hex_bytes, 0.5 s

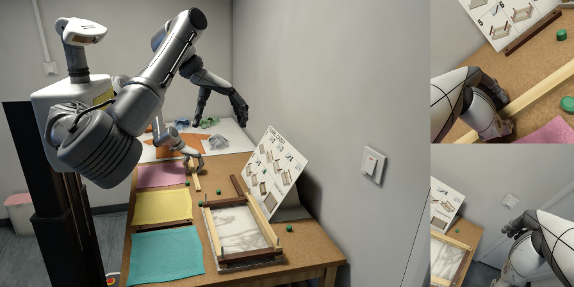R 3 256 753, 0 100 0, 100 0 4, 104, tips 9 -10 133, 25 112 135, 7 113 135, -11 113 131. L -132 743 1391, 0 100 0, -99 0 -17, 32, tips 15 -27 134, 25 -75 135, 6 -75 135, -11 -76 131. Base. Camera 771, -1 39 92, 100 2 0

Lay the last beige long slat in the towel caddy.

7FF8058028008008000008008008008008008008008008008008008008087F186F800800800B0E800800800800800800800800800800800800800800800
